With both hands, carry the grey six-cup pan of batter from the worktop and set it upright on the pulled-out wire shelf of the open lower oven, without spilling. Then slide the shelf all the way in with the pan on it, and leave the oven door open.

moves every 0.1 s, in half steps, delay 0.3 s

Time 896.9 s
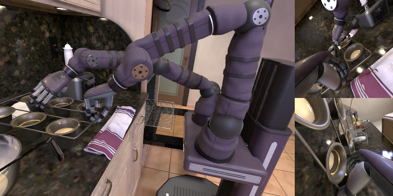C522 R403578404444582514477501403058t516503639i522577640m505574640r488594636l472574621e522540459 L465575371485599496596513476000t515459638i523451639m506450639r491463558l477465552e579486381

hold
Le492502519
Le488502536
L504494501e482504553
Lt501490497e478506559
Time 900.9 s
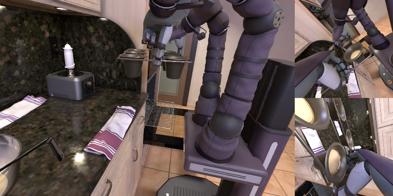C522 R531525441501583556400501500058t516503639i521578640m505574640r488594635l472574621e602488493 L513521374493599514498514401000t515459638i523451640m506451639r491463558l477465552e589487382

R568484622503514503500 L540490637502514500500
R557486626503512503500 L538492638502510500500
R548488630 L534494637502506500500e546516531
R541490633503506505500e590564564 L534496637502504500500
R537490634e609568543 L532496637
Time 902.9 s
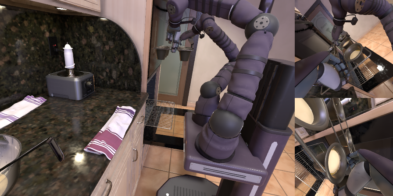C522 R573525553513584553402502520058t516503639i521578640m505574640r488594635l472574621e661537530 L542522491497599514478513403000t515459638i523452640m506451639r491463558l477465552e602491402

R524556618 L524562618e460518559
R523564614 L523570614e463522561
R522572608 L522578608t502489496e474530570
R522578601 L521586603e486538579
R521586597e529544482 L521592597
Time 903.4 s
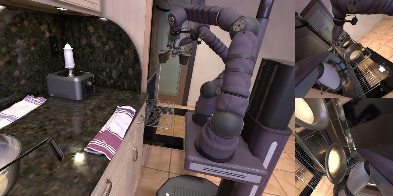C522 R579538584513584553402502520058t515503639i521578640m505574640r488594635l472574621e665553534 L549535521497599514479513403000t515459638i523452640m506451639r491463558l477465552e592495416

R518592590e540510458 L520600591
R518598582e543486446 L518606582
R518602574e535484453 L516612575
R514610565e529492462 L511618566
R512616556e518492473 L509624558
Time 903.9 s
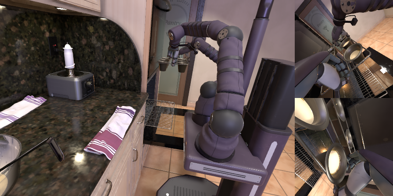C522 R583559606513584553402502520058t515503639i521578640m505574640r488594635l472574621e669559530 L553555544496599515479513403000t515459638i523452640m506452639r491463558l477465552e590504433

R506620546e514504483 L506628546
R500622537e509502490 L500632537
R491624529e503522503 L493632529
R484626523e498520510 L482634523
R475626519e491528521 L475632519
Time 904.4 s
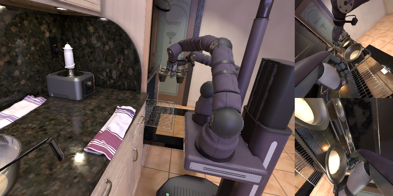C522 R586583619513584553402502520058t515503639i521578640m505574640r488594635l472574621e672557526 L556579556496599515479514403000t515459638i523452640m506451639r491463558l477465552e589513444

R463624516e483532531 L465632517
R455620516e477546540 L456628514
R447618515e469552546 L450628513
R444612514e467556546 L446622512
R444604512e465556543 L446612510
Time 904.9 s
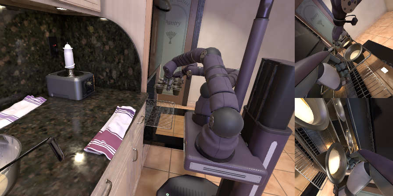C522 R581615625513583553402502520058t515503639i521578640m505574640r488594635l472574621e669563532 L551612563496599515479514403000t515459638i523452640m506452639r491463558l477465552e580528455

R451590509e467560538 L451598509
R459572507t504533496m499490497r501491500e471554530 L459580507
R470550505 L470558505
R479530503e488536509 L483538502
R489512504e495528503 L492520500
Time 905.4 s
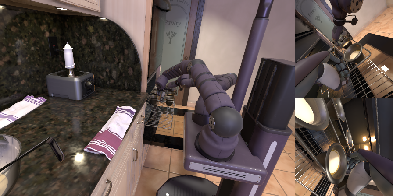C522 R570639627513584553402502520058t515503639i521578640m505574640r488594635l472574621e662571540 L540636565496599515478514403000t515459638i523452640m506452639r491463558l477465552e570542461

Re498514502 L498506500
Re503510497
Rt503532497i499478497e505506495
Re502506498
Re502506498
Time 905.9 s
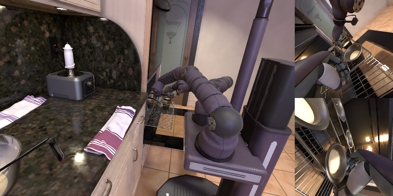C522 R566649628513583554402502520058t516503639i521578640m505574640r488594635l472574621e658578543 L535646566496599515479514403000t515460638i523452640m506452639r491463558l477465552e565550463

Ri499477495e502504498
Re502506498
R502486500e502508498 L504494499
R500494500i499479497e505512495 L504502499e506514501
R500508500e505526495 L504518499e506530501
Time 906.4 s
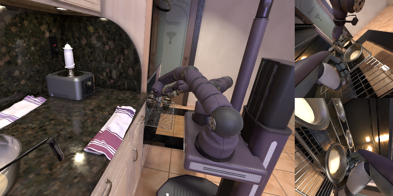C522 R566649628513583554402502520058t516503639i521578640m505574640r488594635l472574621e658578543 L535645566496599515479514403000t515460638i523452640m506452639r491463558l477465552e565550463

R502526500e505544495 L504536499e506548501
R502542500e505560495 L504552499e505560503
R502550500e505570495 L504558499e503564505
R502546500e505566495 L504554499e503560503
R502542500e505562495 L502550498e502558502
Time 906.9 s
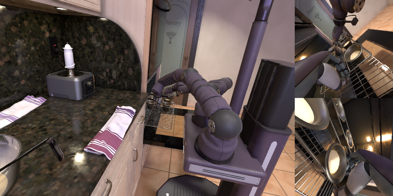C522 R566654628513584553402502520058t516503639i522578640m505574640r488594635l472574621e658584544 L535651566496599515479514403000t515460638i523452639m506452639r491463558l477465552e565557463

R502536500e505556495 L502544498e504554501
R500534500e505556495 L502542498e504554501
R500534500e505556495 L504544499e506556501
R500534500e505556495 L504544499e506556501
R502528500e507550495 L504538499e508550502
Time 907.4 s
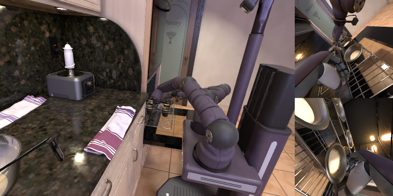C522 R566667628513584554402502520058t517503639i522578640m505574640r488594635l472574621e658597544 L535663566496599515479514403000t515460638i523452639m506452639r491463558l477465552e565569464

R502514500e507536495 L504522499e508536500
Re505522495 Le506520501
Rt501533496i498478496e505510495
Re500508500
Re500506500
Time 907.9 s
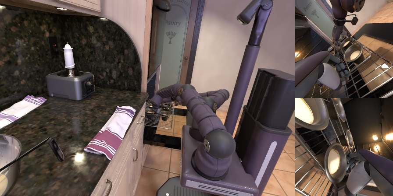C522 R566675628512583554402501520057t517503639i522577640m504574640r488593635l472574621e659605543 L535673566496599515479514403000t515460638i523452639m506452639r491463558l477465552e565578464

Re500502500
Re500502500
Re500504500
Re500506500
R503494503506502499500t500516499i500489499m500495499r500496500e500504500 L504494499t502491497i499503499m500503499r500501501l500500501
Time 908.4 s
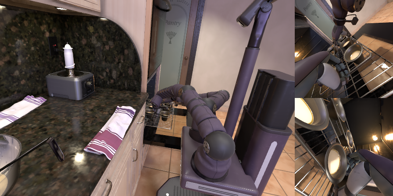C522 R566676628511583554402501520057t516503639i521577640m504574640r488593635l472574621e659606543 L535673566496599515479514403000t515460638i523452639m506452639r491463558l477465552e565578463

Rt500501500i500500501m500499500r500500501e500502500 Lt501502499i500496500m500496500r500503505l501502504
Rt500498500i500502500m500502500r500502500l500502500 Lt501514501i501488501m500488501r500501508l501503508
Rt501496500i500503500m500503500r500504500l500505500 Lt500518501i502486501m500486501r500503510l500501507
Rt500490500i500509500m500513500r500510500l500517500 Lt500517501i501489501r500502508l500501506
Rt500477499i500523500m500527500r500514500l500529500 Lt500508501
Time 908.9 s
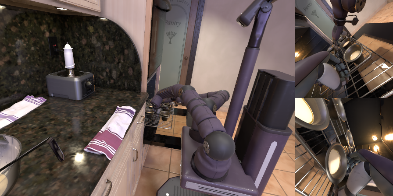C522 R566675628512583555402501520059t516503639i521579640m504575640r488595636l472574621e659606543 L536673566496599516479514403000t515461638i523451640m506451639r491465559l477465553e565578463

Rt500477497i500521500m500527500r499511500 Li499499500
R504498501502500500500t500491499i500511499m500514499r499505500 Ll500501501
R504498501t499503501i500501500m500502500r499498500 Lt500499500
Ri500498500m500497500r500494500
R502492500r500493500 L500494498
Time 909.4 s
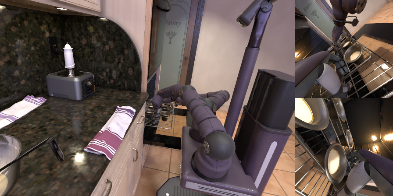C522 R566675628512582556402500520111t516477638i521603641m504604640r488610636l472604621e659606543 L536672566496599516479514403027t515480640i524437641m506437640r491468570l478468562e566577464

R500486500 L498488498
R500472498 L500474498
R500458498 L500458498
R500446498 L500446498
R500442498 L500442498
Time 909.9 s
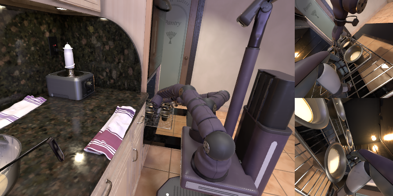C522 R566674629511582556402500520105t515482640i521602640m504602640r487603636l472605621e659605543 L536671566496599515479514403027t515479640i523437641m506437640r491468570l477469563e566577463

R500448498 L500448498
R502460498 L502460498
R500472498 L500474498
L500486498
hold
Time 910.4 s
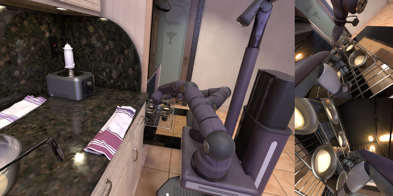C522 R566665629511582557402500520105t515482640i521601640m504602640r487602636l472605621e660597542 L536662566496599516479514403027t515479640i523437641m506437640r491468570l477469563e567571462

hold
hold
hold
L499498496
R498500498 L499498494
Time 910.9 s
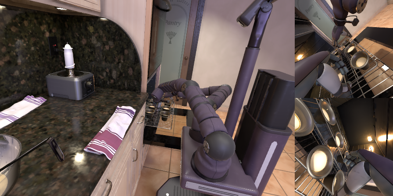C522 R566661629511582556402500520105t515482640i521601640m504602640r487602636l472605621e660594542 L536659566496599515479514403027t515479640i523437641m506437640r491468570l477469563e568570461

hold
hold
L500498498
hold
hold
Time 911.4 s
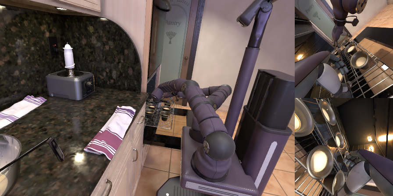C522 R566662629511582556402500520105t515482640i521601640m504602640r487602636l472605621e660594542 L536659566496599515479514403027t515479640i523437641m506437640r491468570l477469563e568569461

R520488492500500502500t500510500i500489500m500489500r500489500l500489500 L503492497t500510500i500489500m500489500
R542480487497498505500t500512500i500487500m500488500r500488500l500488500 L505484495t500522500i500477500m500477500
R571476477491496514500t500510499i500487500m500488500r500488500l500489499e538430449 L508472492t500525500i500473500m500474501
R586480473484494523500t500510499i500488500m500488500r500488500l500490499e532396440 L509466490t500519499m500482500
R579488471482492527500t500511500i500488500m500488500r500488500l500488500e510380449 L509470488
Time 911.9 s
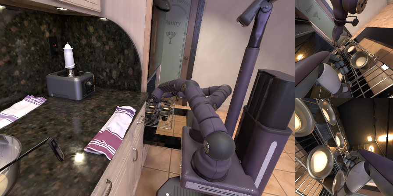C522 R566661628511582556402500520100t515484640i521599640m504600640r487600636l472602621e660594542 L536659566496599515479514403030t515481640i524435641m506435640r491468570l477469563e568569461

R561496475484494525500t500512500i500488500m500488500r500488500l500487500e467356474 L509476490
R547502482487496522500t500511500i500495500m500490500r500494500l500494500e421346494 L507480489t500501500
R549504485487496520500t500508500i500495500m500495500r500495500l500495500e400358506 L507482489
R557504482484496525500t500498500i500499500m500501500r500496500 L507478485
R565512476479492530500t501506500i500492499m500498500 L510474482
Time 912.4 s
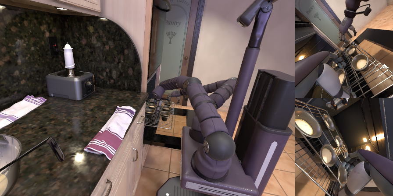C522 R581659622495588547402486516056t515505640i521576640m504577640r487578636l472579621e661567531 L538653564496599516479514403084t515507639i524409641m506409640r491468570l477469563e570564459

R564522470476490533500t501500500i500499500m500498500 L511470478
R563532467475490535500t500502500 L512466474
R559540466475490535500t500504500i500498500m500498500e549574511 L513466468
R557554468476490533500t501518498i499490498m500495499e562598508 L517462461
R552572469478490534500t499500500i500501500m500501500e566622509 L519456451
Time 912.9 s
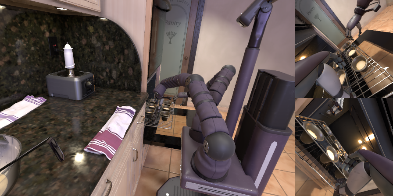C522 R592661619477590537406470515044t516512640i521570640m504573640r487573636l472576621e651556532 L539648561496599516479515403084t515507639i524408641m506409640r491468570l477469563e571559456

R546590471478490532500t499495500e550632516 L522450441
R532606477482492527500 L524444432
R507614485487494520500t500496500 L526442422498500500500
R476610497491498512500 L529440410e535428430
R452590503 L529444410
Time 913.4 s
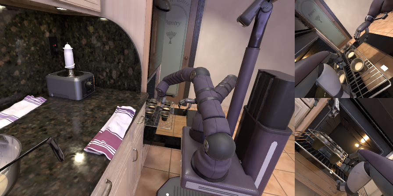C522 R603676611451585517416448515043t515514639i521571640m504572640r487573636l472576621e664581535 L543639551496599516479515403084t515507639i524408641m506409640r491468570l477469563e575544447

R442556509498500502500 L523454427
R449526509500500500500 L514470450
R461506508 L506484473
R468500505
R464498506
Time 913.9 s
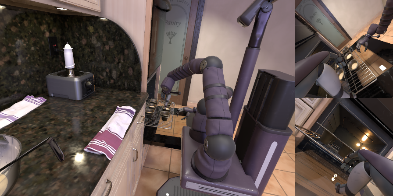C522 R597695610444582511420443517045t515512639i521572640m504573640r487573636l472576621e662598540 L549628535496599516479515403084t515507639i524408641m506409640r491468570l477469563e580532434

R449498509
R425500514
R410500516m499504502
R402500516 L500500500
R401500518m499505502
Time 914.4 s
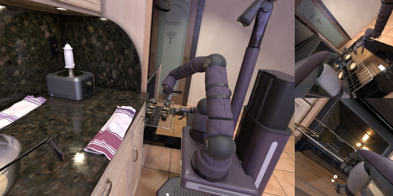C522 R588696612443582512420442517044t515512639i521572640m505569639r487573636l472576621e659600543 L550626532496599515479514403084t515507639i524408641m506409640r491468570l477469563e581530431

R401500518
R401500518
R403498519 L498498498
R403498519m500504501
R403498519
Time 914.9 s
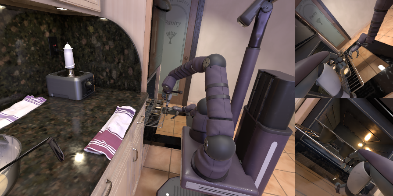C522 R568696616443581511420442516045t515512639i521572640m504571640r487573636l472576621e651604549 L550626532496599515479514403084t515507639i524408641m506409640r491468570l477469563e581530431

R401498518
R401498518e447528525
R401498518m499504501
R401498518
R408498516m500505502
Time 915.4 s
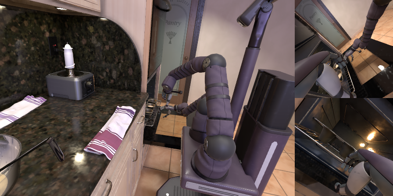C522 R549696620443582511420442516045t515512639i521572640m504572640r487573636l472576621e641608555 L550626532496599515479514403084t515507639i524408641m506409640r491468570l477469563e581530431

R419498514
R436498512
R453498508
R470498503
R484498500m500503500
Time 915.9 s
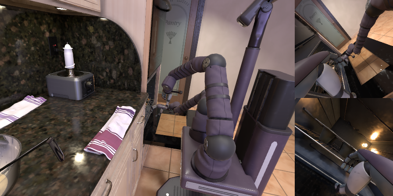C522 R530696624443582511420442517046t515512639i521572640m504573641r487573636l472576621e630612559 L550626532496599515479514403084t515507639i524408641m506409640r491468570l477469563e581530431

hold
Rm500502500
hold
hold
R494498499
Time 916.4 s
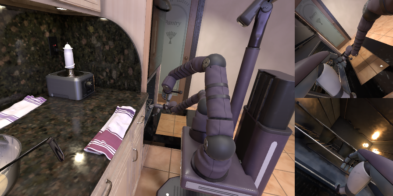C522 R525696625443582512420442517046t515512639i521572640m504573641r487573636l472576621e627613559 L550626532496599515479514403084t515507639i524408641m506409640r491468570l477469563e581530431

R490498500
R485498501
R484498500
R484498500
R482498500
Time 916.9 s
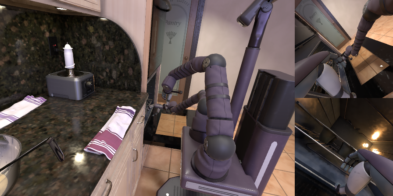C522 R525696625443582512420442517045t515512639i521572640m504572641r487573636l472576621e627613559 L550626532496599515479514403084t515507639i524408641m506409640r491468570l477469563e581530431

R479500501
R500498498500500500500
R503502497m499509502
R503502497498500498500m499511502
Rm499506501 L500498498
